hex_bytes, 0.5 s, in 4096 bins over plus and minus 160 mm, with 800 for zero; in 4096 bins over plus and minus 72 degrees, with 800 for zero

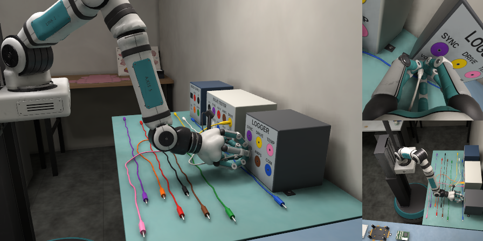R 183 337 778, 93 29 23, 14 30 -94, 4, tips 0 -8 141, 7 -1 140, 4 8 141, -6 12 143, -10 -8 142. Base. Camera 393, 0 29 96, 100 1 0

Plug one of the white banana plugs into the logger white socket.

7BF81674F7F97F4805DA980080080080080080080080080080080080080080080080A7FE802
